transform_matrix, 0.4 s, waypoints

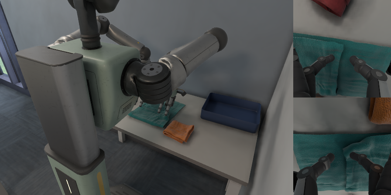R 509 -105 58, 0 1 -100, -100 0 0, 32, tips 0 -26 145, 23 103 129, 0 24 146, -23 102 129. L 510 69 58, -1 0 -100, 100 0 -1, 32, tips 0 26 145, 23 -99 132, 0 -24 146, -23 -103 129. Base. Camera -407 -509 726, 72 45 -52, 52 -85 -1
right matrix: -0.003 -1.000 -0.005 0.509 -1.000 0.003 0.008 -0.105 -0.008 0.005 -1.000 0.058; gripper: 0.032; thumb: 0.000 -0.026 0.145; index: 0.023 0.103 0.129; middle: 0.000 0.024 0.146; ring: -0.023 0.102 0.129
left matrix: 0.001 1.000 -0.007 0.510 1.000 -0.001 0.000 0.069 0.000 -0.007 -1.000 0.058; gripper: 0.032; thumb: 0.000 0.026 0.145; index: 0.023 -0.099 0.132; middle: 0.000 -0.024 0.146; ring: -0.023 -0.103 0.129
base: 0.000 0.000 0.000

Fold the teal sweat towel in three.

right matrix: -0.002 -1.000 0.001 0.357 -1.000 0.002 0.001 -0.094 -0.001 -0.001 -1.000 0.110
left matrix: 0.002 1.000 -0.002 0.359 1.000 -0.002 -0.005 0.081 -0.005 -0.002 -1.000 0.111; index: 0.023 -0.103 0.129
